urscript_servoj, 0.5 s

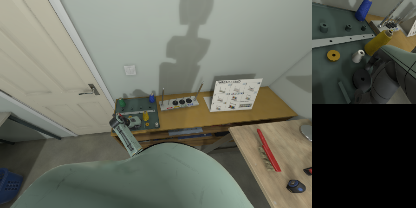R joints -64 8 96 -33 -103 85, 372 354 17, -7 5 -100, 87 -49 -8, 39, tips 20 16 140, 20 96 140, 8 53 89, -13 49 79. Torso joints 744. Base. Head 24 54. Camera 96 29 866, 54 24 -81, 41 -91 0
servoj([-1.1092, 0.1329, 1.6778, -0.5773, -1.7957, 1.4885])
rq_move(169)
set_thumb([0.020, 0.016, 0.140])
set_index([0.020, 0.096, 0.140])
set_middle([0.008, 0.053, 0.089])
set_ring([-0.013, 0.049, 0.079])
set_torso([0.744])
set_base([0.000, 0.000, 0.0000])
set_head([0.4203, 0.9374])

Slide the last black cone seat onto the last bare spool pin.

servoj([-1.1089, 0.1324, 1.6507, -0.5697, -1.7745, 1.5020])
rq_move(183)
set_thumb([0.020, 0.023, 0.139])
set_index([0.021, 0.089, 0.139])
set_middle([0.008, 0.053, 0.087])
set_ring([-0.013, 0.049, 0.077])
set_base([0.000, 0.000, -0.0002])
